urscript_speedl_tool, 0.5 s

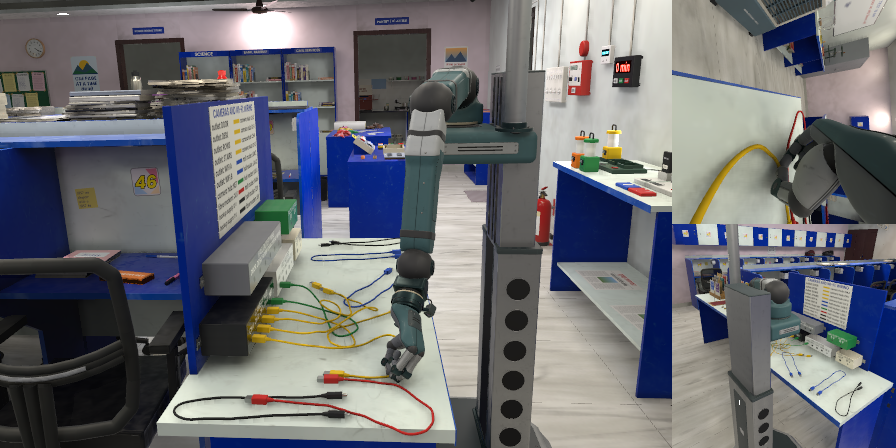R 83 545 953, -56 81 -17, 29 -1 -96, 0, tips 17 39 107, 19 52 108, 7 44 69. Base. Camera 546, -1 24 97, 100 3 0

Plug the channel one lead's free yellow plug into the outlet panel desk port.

speedl(in_tool([-0.019, -0.003, -0.025, 0.00, 0.00, 0.00]), a=5)
rq_move(255)
set_thumb([0.000, -0.002, 0.001])
set_index([0.000, 0.000, 0.000])
set_middle([0.000, 0.000, -0.009])
set_base([0.000, 0.000, 0.000])
